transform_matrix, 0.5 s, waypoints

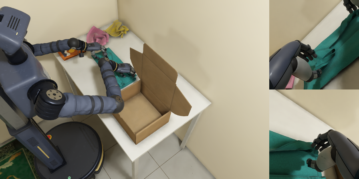R 584 -18 814, 21 -11 -97, 92 -31 23, 36, tips 15 21 124, 21 72 125, 4 72 125, -12 72 121, -28 75 109. L 516 222 831, 28 -8 -96, -92 25 -29, 35, tips 15 -22 124, 21 -72 125, 4 -72 125, -12 -72 122, -28 -74 109. Base. Camera 79 -804 1933, 34 48 -81, 81 -58 0
right matrix: 0.324 0.922 0.210 0.584 0.945 -0.307 -0.109 -0.018 -0.036 0.234 -0.972 0.814; gripper: 0.036; thumb: 0.015 0.021 0.124; index: 0.021 0.072 0.125; middle: 0.004 0.072 0.125; ring: -0.012 0.072 0.121; little: -0.028 0.075 0.109
left matrix: -0.262 -0.922 0.285 0.516 -0.965 0.251 -0.075 0.222 -0.002 -0.294 -0.956 0.831; gripper: 0.035; thumb: 0.015 -0.022 0.124; index: 0.021 -0.072 0.125; middle: 0.004 -0.072 0.125; ring: -0.012 -0.072 0.122; little: -0.028 -0.074 0.109
base: 0.000 0.000 0.000

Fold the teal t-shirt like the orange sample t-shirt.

right matrix: 0.139 0.976 0.165 0.542 0.990 -0.132 -0.056 -0.008 -0.032 0.171 -0.985 0.842; ring: -0.012 0.072 0.122
left matrix: -0.372 -0.907 0.196 0.524 -0.928 0.365 -0.072 0.222 -0.006 -0.208 -0.978 0.864; thumb: 0.015 -0.021 0.124
